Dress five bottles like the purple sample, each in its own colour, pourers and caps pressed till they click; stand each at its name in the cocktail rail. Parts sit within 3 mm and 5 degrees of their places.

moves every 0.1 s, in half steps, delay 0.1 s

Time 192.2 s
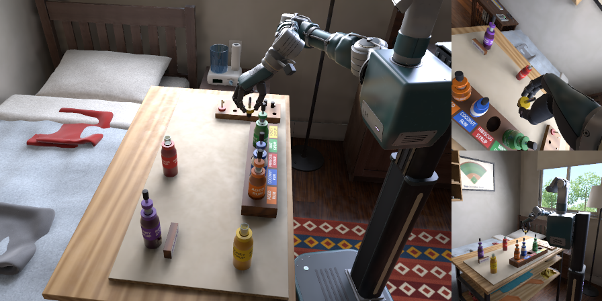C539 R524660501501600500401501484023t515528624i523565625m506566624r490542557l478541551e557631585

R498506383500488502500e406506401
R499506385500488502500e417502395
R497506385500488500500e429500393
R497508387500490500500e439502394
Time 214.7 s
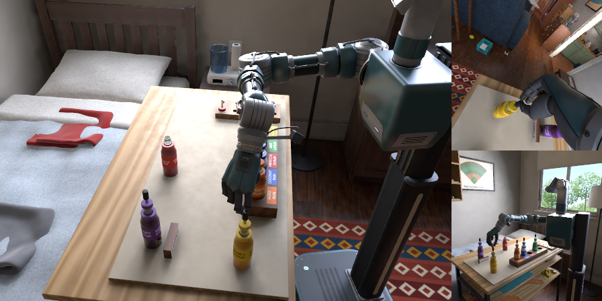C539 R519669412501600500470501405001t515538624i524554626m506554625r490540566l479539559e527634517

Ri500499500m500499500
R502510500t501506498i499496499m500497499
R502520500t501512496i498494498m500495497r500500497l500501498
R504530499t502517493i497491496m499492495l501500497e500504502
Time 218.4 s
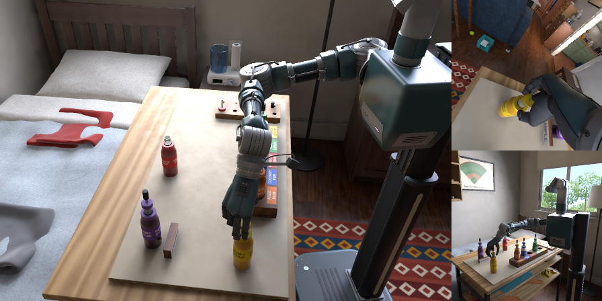C539 R520689412501600500470501405029t515524624i524568626m506569626r490540566l478539559e529644518

R502506500t500503500i500495500m500494500
Rt500499500m500499500
Rt501508497i499493498m500495498r500500499l501501499
Rt502519494i498490496m500492496r500500497l501501498
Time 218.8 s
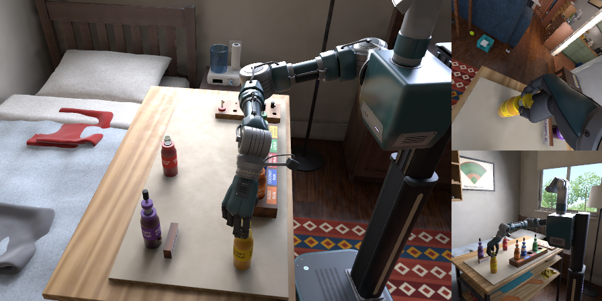C539 R520689412501600500470500405018t515529624i524562626m506562625r490540566l479539559e529644518

Rt502524491i498488495m500489495l501500497
Rt501515495i499492497m500493497r500500497l500500497
R502498500r500500497
R502494498t501515495l500500498
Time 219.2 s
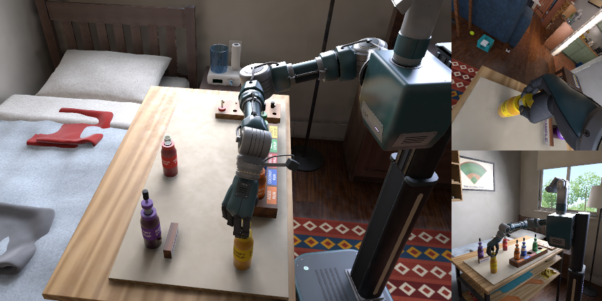C539 R520689412501600500470501405015t515531624i524561625m507562625r491540562l479539556e529644518

R502484498t501516495r500500497l501501498
R504470497t502518494i498490497m499492496l501501498
R504452499t502521493i497489497m499490496r500500497l500501498
R504432499t502522492i497488496m499490495r499501498l500500498
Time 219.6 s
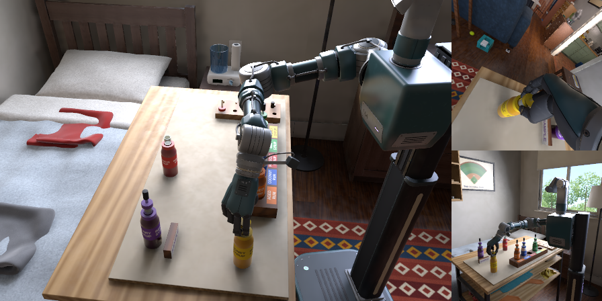C539 R520686412501600500470501405015t515531623i525561625m506562625r491540559l479540553e528641518

R502414500500502500500t502523491i497486495m500489495r499501498l500501498
R502404500t502523492m500488495
R502398502r500501499l500501499e493434493
R505394505502500500500
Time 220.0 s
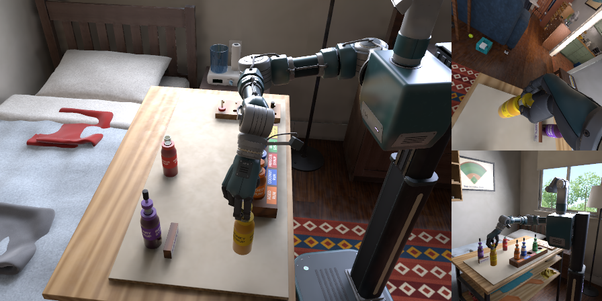C539 R520668412501600500469501405014t515532624i524561626m506561625r490541557l479541551e527631517

R504392514502502500500
R506396525t502520493i498487496m500491496r500501499
R506406542500502500500t501518494i498488496
R511418557502504500500t501517494i498489496m500492497r500502499
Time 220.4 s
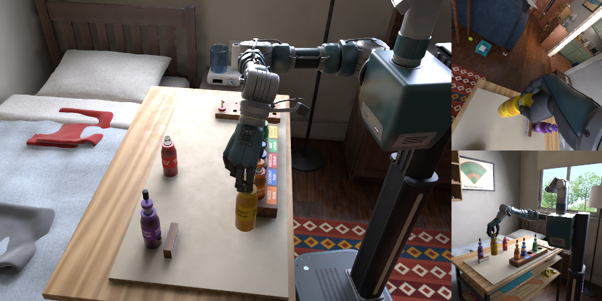C539 R520647416501600501468501405014t515532624i525561626m506561625r490542556l478542551e527620519

R511432575t501515495i498490496m500493497
R513446587502504500500t501514496i498491497m500494498e507472572
R515464597502506500500t501513496e511482583
R515476601502506500500t501516495m500493497e516490589
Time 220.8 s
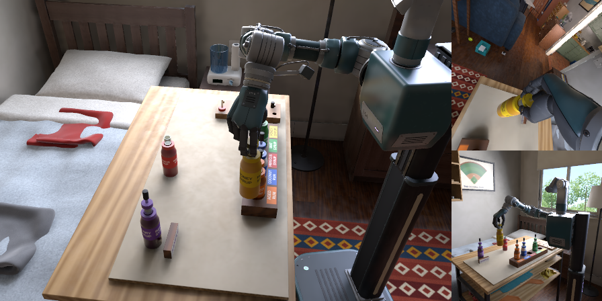C539 R522634432501600502465502406015t515531624i525561625m506561625r490543556l478542551e528615533

R516486603504506499500e520498590
R516490605504506497500e526500591
R516492605i497490497e532504592
R516492605502504500500e539508595
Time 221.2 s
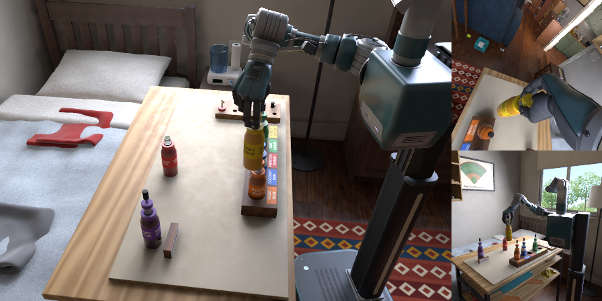C539 R525631454502600503461503408015t515531624i525561626m507561625r490543556l478542551e533616553

R516492605502506500500e544508590
R518494604e552506589
R518494604504504497500
R516494605504504497500
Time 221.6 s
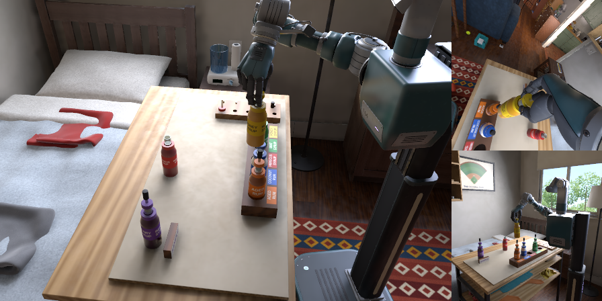C539 R528629476502600503458504409015t515531624i523561626m507561625r490543556l478542551e544618572

R516492605504506499500
R516492605502506500500
R516494605502504500500
R516494605502504498500
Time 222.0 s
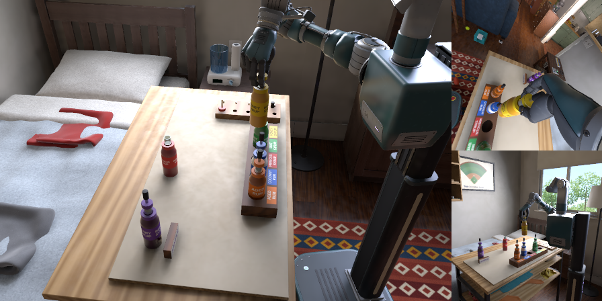C539 R531628498503600505455505411015t515531624i523561626m507561625r490543556l478542551e560620588

R516494603504504497500
R516494603504506499500
R516500603502506500500
R516508603502506500500
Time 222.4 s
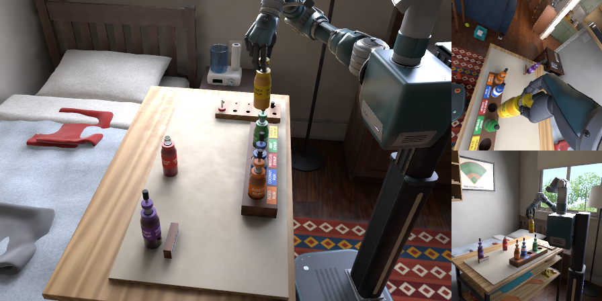C539 R533627520504600506452507413015t515531624i523561626m507561625r490543556l478542551e580622599

R515520599502506498500t501515495i499491497
R514536589
R513556575502504500500
R511572561e595490510
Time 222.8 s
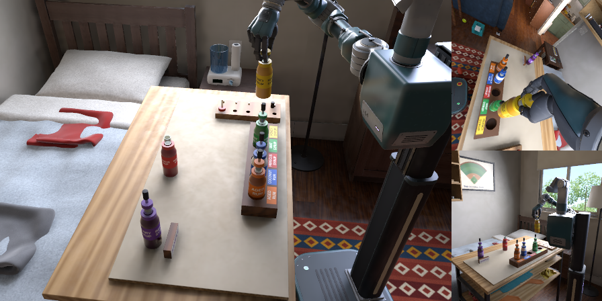C539 R536633540505600506449507414015t515531624i524561626m507561625r490543556l478542551e603620605

R509586543502502500500t502516495i498490497e578494504
R504596528502502500500e561492501
R504600516t502517495m499492497e546492499
R503596506502502500500t501516495i498490496
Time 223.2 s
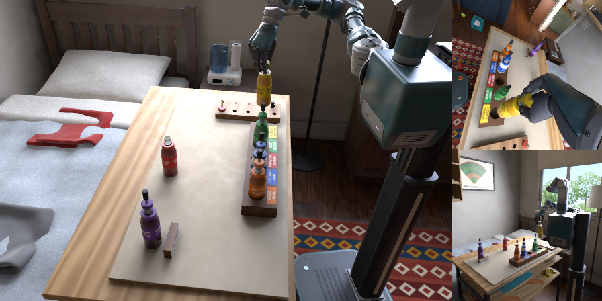C539 R537651549505600507447508415015t516531624i524561626m507561625r490543556l478542551e616618605

R502586500m499493497
R502572498t501514495m500494497
R504552497i498491497
R504534497t501517495i498490497m500493497
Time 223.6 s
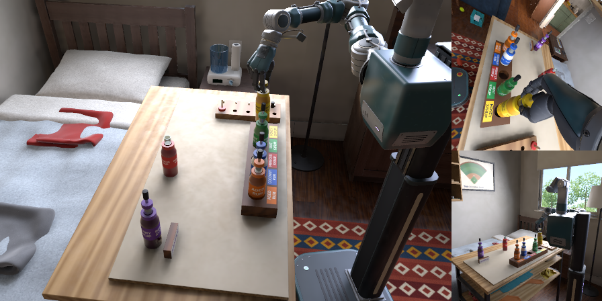C539 R538668550506600507447509416015t516531624i524561625m506561625r490543556l478542551e618617605

R502520498t502522493i498488496m500491496
R502508498t502524491i498487495m500490495
R502502498t502522492m500490496
Rt501519493i497488495m500491496
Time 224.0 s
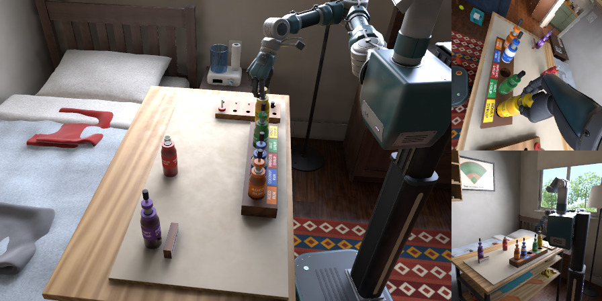C539 R538672550506600507447509416014t516532624i525561626m506561625r490543556l478542551e618617605

Rt501517494i497489496m500492497
Rt501516495i497490497m500493497
Rt501516495
hold
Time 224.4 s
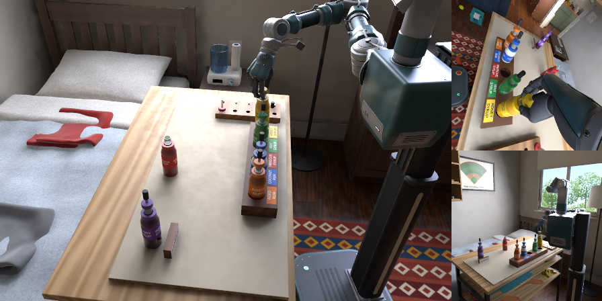C539 R538672550506600507447509416015t516531624i524561626m506561625r490543556l478542551e618617605

R501498496t501515495m500494497
Rt500514496i499491497
Rt500513496m500494498
Rt500514496
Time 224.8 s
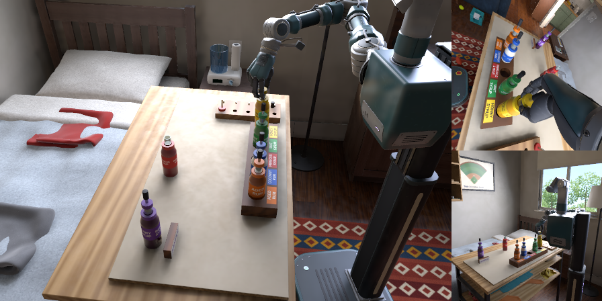C539 R538672550506600507447509416015t515531624i524561626m506561625r490543556l478542551e617617605

Ri498491497
hold
R502502498t501512496i498492497m500494497
R502508498
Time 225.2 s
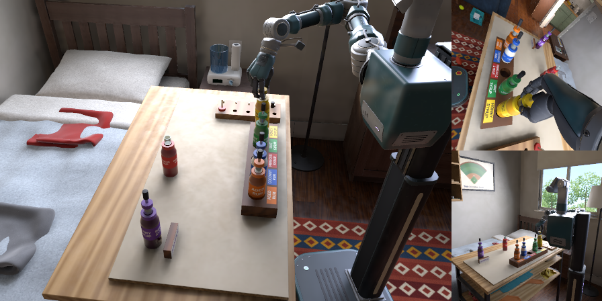C539 R538672550505600507447509416015t515531624i524561626m506561626r490543556l478542551e617617605

R502514498t501511497m500495498
R502518500t502515495i498491497m500494497
R502522500t502522492i497488496m499491496
R502524498t502523492m499490496
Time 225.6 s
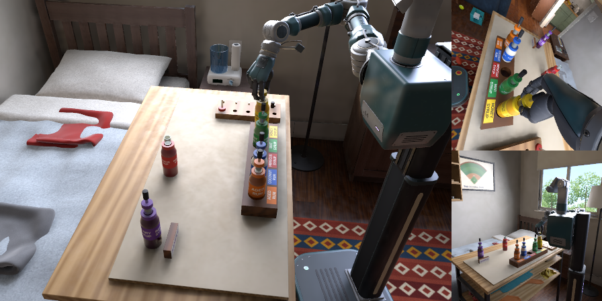C539 R538675550506600507447509416015t515531624i524561625m507561625r490543556l478542551e617617605

R502524498t502524491i497486495m499489495
R502520498
R504514497t502522492m500490496
R504506497t502521493i498486495
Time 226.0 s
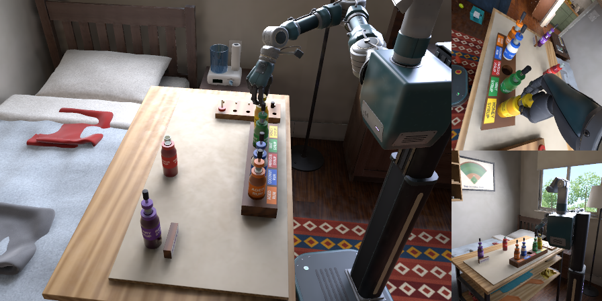C539 R538680550506600507447509416014t515532624i523561626m505561625r490543556l478542551e616617605

Rt501520493i498487495m500491496
Rt501518494i498488496m500492497
Rt501515495i498489496m500493497
R502502500498500502500t501513496i499491497m500494498
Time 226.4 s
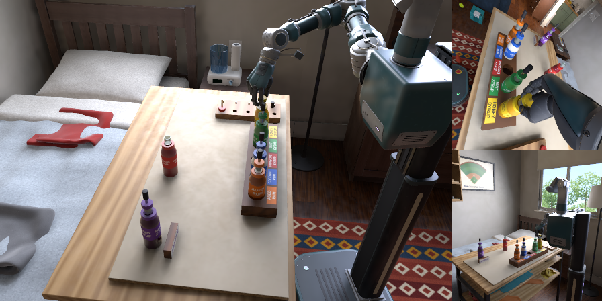C539 R538681550506600507447509416015t515531624i524561626m506561625r490543556l478542551e617616605

R505508503495500505500m500495498
R509514507491500505500
R511516508489500506500m500494497
R509518507493502505500
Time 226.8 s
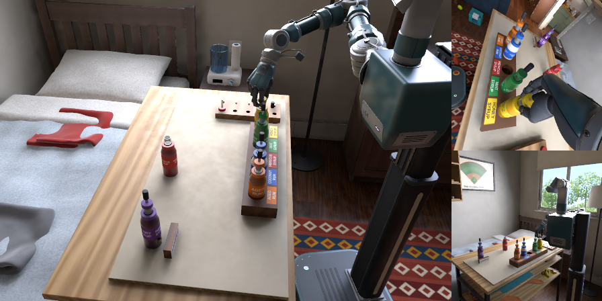C539 R539683551503600502447503416015t515531624i525561626m506561625r490543556l478542551e620616605

R504518501t501515496i498490497
R502514498t501516495m500493497
R502506498500500500500t501517495
R502502498t500509498i499495499m500497499
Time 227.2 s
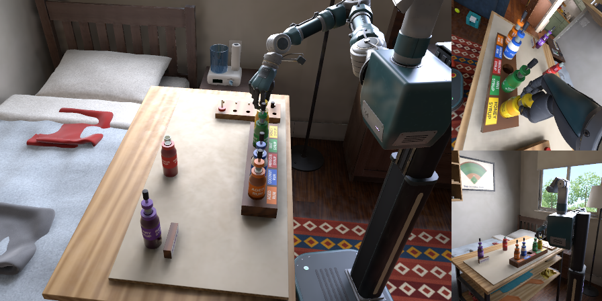C539 R539686551501600500446500416015t515531624i525560626m506561625r490543556l478542551e621615605

Rt501500500i500501500m500500501
Rt500499500m500501500
Rt500499500i500502500m500502500
Rt500498500i500502500m500503500
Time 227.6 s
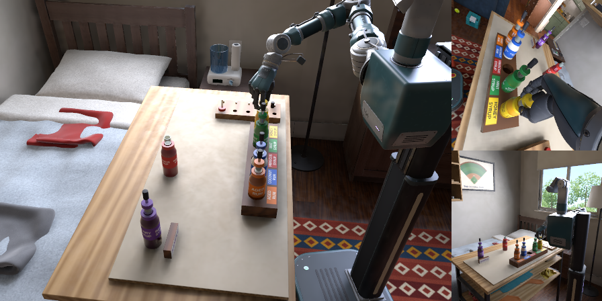C539 R539686551501600499446500416018t515529624i525562626m506562626r490543556l478542551e621615605

Rt500498500i500503500m500503500
Rt500493500i500509500m500508500r500498504l500500502
Rt500493500i499507500r500499503l500499503
Rt501493500r500498507l501498506
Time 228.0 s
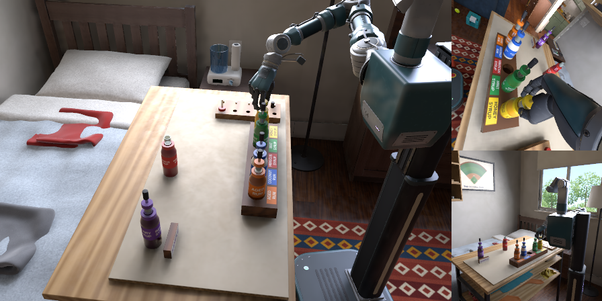C539 R539686551501600500446500416029t515524625i525568626m506568626r490542558l478542552e621615605

R502502498t500499500m501501500r500499504
Rt500502500r500500504l500500503
Rr500500502l500500502
R502494498t500498500i500504500m500504500r500500502
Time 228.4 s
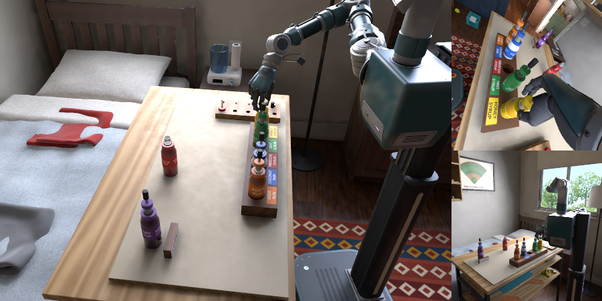C539 R539686551501600499446500416034t515522625i524570626m506571626r490541563l479540557e621615605

R502482498l500499502
R502460498r500499502
R502434498t500499500
R502420498e516508498
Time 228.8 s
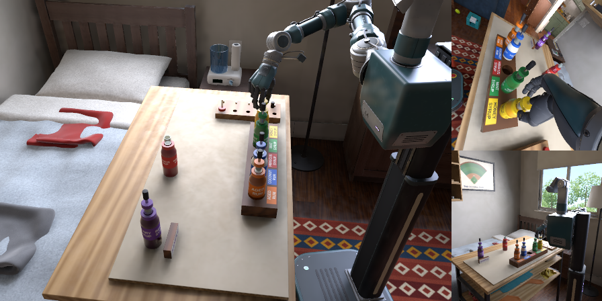C539 R539680551501600500446500416040t515519625i524574626m506574626r490541565l478539559e623615605

R502422498
R498444502
R491476509500504500500
R479508521500512500500
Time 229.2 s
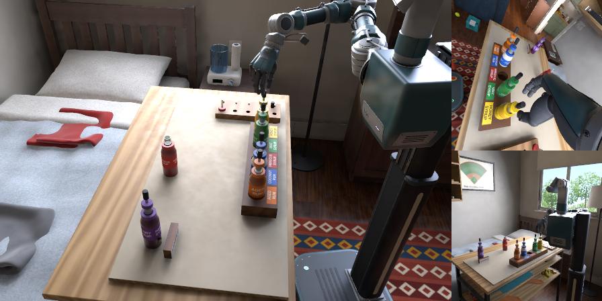C539 R539666552501600500446500416040t515519625i524574626m506575626r490540566l478539559e624616604

R463530538500520500500
R450546556500526500500
R440554568500532500500
R434558573500536500500
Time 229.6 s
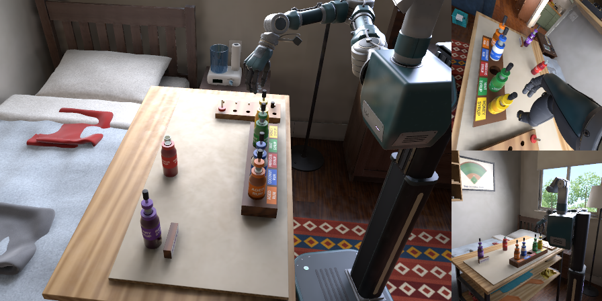C539 R531673561501600499434500425040t515519625i524574626m506575626r490540566l478539559e621616605

R434560573502536500500
R434560573502536500500
R436556570502538502500
R443552563502538502500
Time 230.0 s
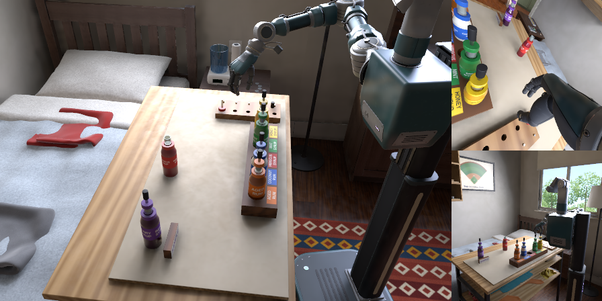C539 R517685577502600499417501445040t515519625i524574626m506575626r490540566l478539559e612618606

R454544554502538502500
R459540547502534502500
R462540544502524502500
R466540540500512500500
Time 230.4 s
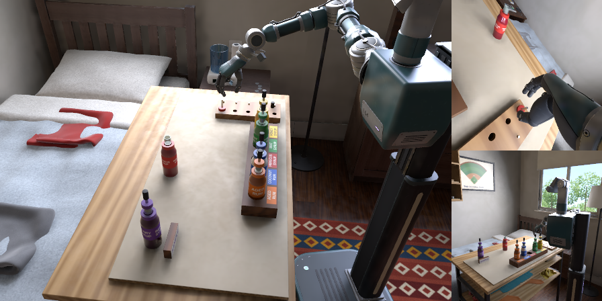C539 R507694588501600500406501467040t515519625i524574626m506575626r490540566l478539559e605621605

R473538532
R481530521
R493518507502500502500
R500508500
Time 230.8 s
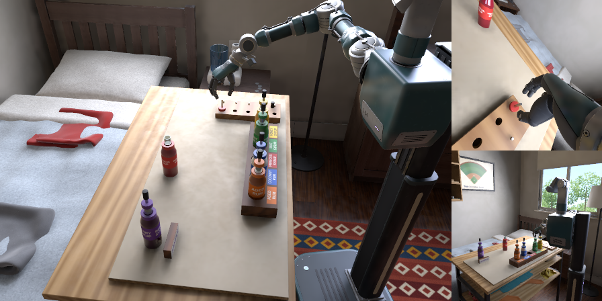C539 R501701594502600499405501470040t515519625i524574626m506575626r490540566l478539559e599623605

R504504497
hold
hold
hold
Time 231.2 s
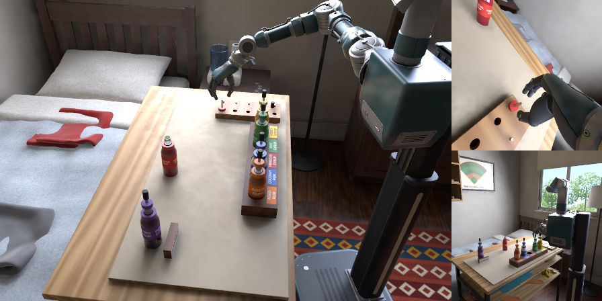C539 R501702595501600500405501470040t515519625i524574626m506575626r490540566l478539559e599623605

R503506495
R504516497
R502530498
R502542498
R502548498
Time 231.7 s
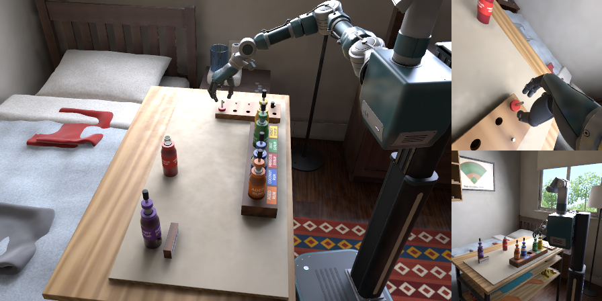C539 R501706594501600500405501470040t515519625i524574626m506575626r490540566l478539559e597625604

R504548497
R502536498
R502522498
R502512498
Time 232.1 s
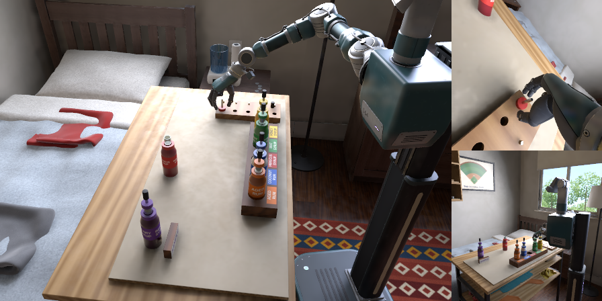C539 R501715594501600500405501470040t515519625i524574626m506575626r490540566l478539559e594627604

Rt500504500i500495500m500496500
R502502498t500506500i500493500m500494500
R502502498i500493500
Rt500505500m500495500
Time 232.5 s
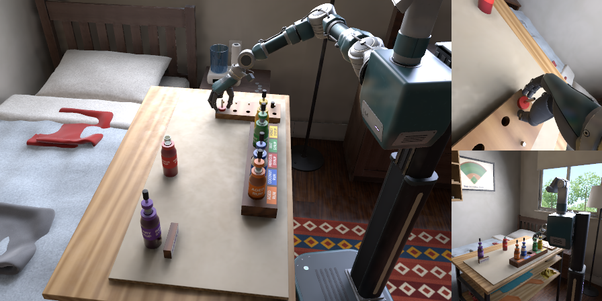C539 R501716594501600500405501470031t515523625i524569626m506570626r490540566l478539559e594627604

Rt500502499i500497499m500498499
Rt501507498i499495498m500496498r500500499l501500499
Rt501512497i499492498m500494498r500500497l501500497
R504498497t501514496i499492498m500493498
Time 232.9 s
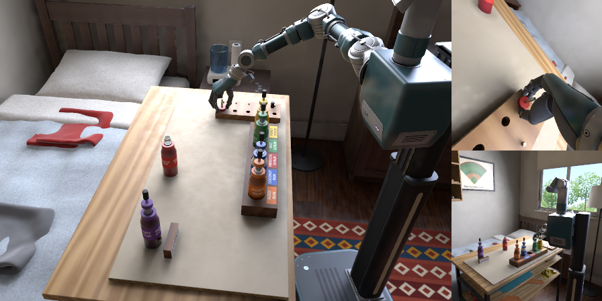C539 R501716594501600500405501470024t515527624i524566625m506566625r490540565l479539559e594627604

R504488497t501514497r500500497l501500497
R502474498t501513497r500500497l501500497
R499456496t501511498i499494499m500496499
R498444488t501508498i499495499r499500497l500500498
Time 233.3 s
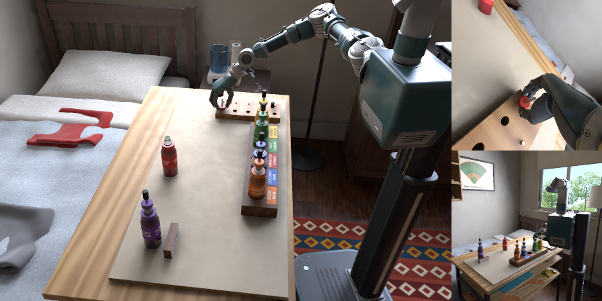C539 R501713594501600500405501470023t515527624i524565625m507566625r491540561l480539555e596626604

R489434465r499500497l500500498
R477432441t501507499m499497499l500501498
R465438418t501506499i499496499r500501498
R460450407l500501499
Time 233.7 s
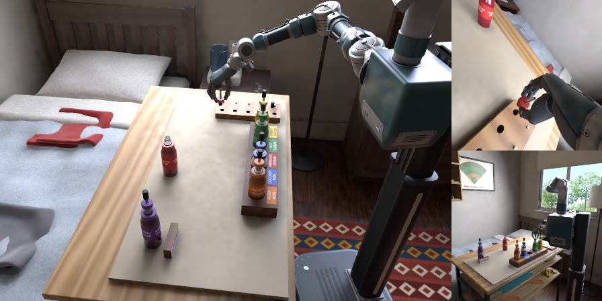C539 R497698584501600500405501470024t515527624i524565626m506566625r490540558l479540552e596625604

R457460401t501505499m500498499r500502499l500501500
R456464399i500497499
R456466399t500504499r500501501e439512483
R456468399m500499500l500500501
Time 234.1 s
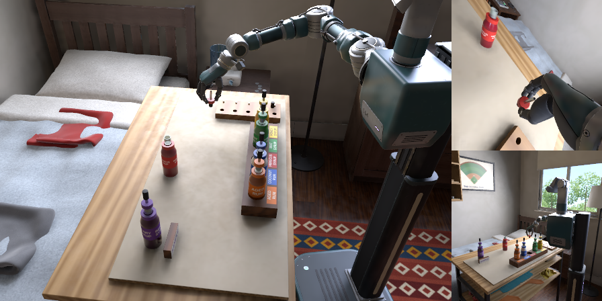C539 R488691567501600500405501470024t515527624i524565625m506566625r490542557l478541552e585628601

R456468397t500506498i499496499m500498499
R458470397t501509498m500497499r500501500
R456468399i499495499m500496499r500501499l500501499
R458468399t501509498r500501498
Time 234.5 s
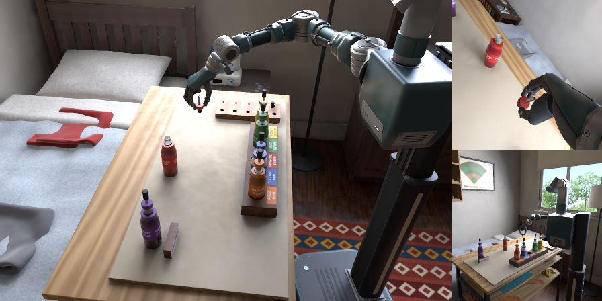C539 R479684546501600500405501470024t515527624i524565625m506566625r490542558l478541553e570631595

R456468397l500501498
R456468397e425498445
R456470399e426490440
R458470399
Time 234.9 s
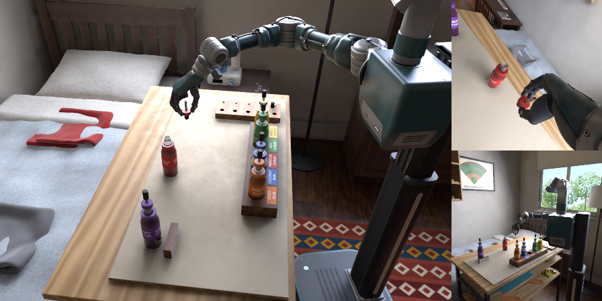C539 R469678526501600500405501470023t515527624i524565625m506566625r490543556l478542551e554631583

R461474403
R462478409
R471490430
R480498450
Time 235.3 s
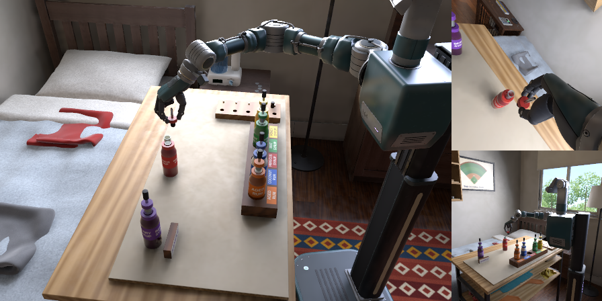C539 R460673506501600500405502470023t515527624i524565625m506566625r490543556l478542551e542630570

R492504475
R498506490
R504508499
R504504499
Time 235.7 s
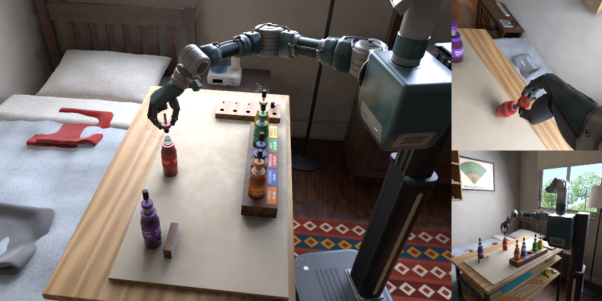C539 R458674502501600500405501470023t515527624i524565625m506566625r490543556l478542551e541631567

hold
R502500498
R502502498
R504508497
R504518499
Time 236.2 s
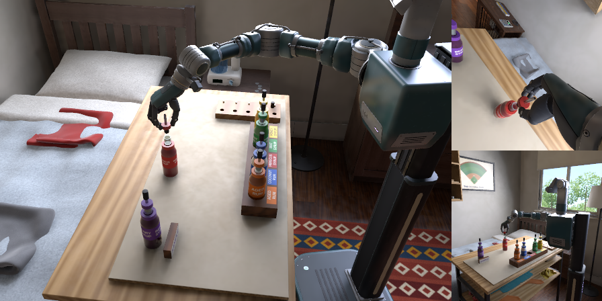C539 R458674502501600500405501470023t515527624i524565625m506566625r490543556l478542551e541631567

R504526499
R504530499
R504528497
R504526497
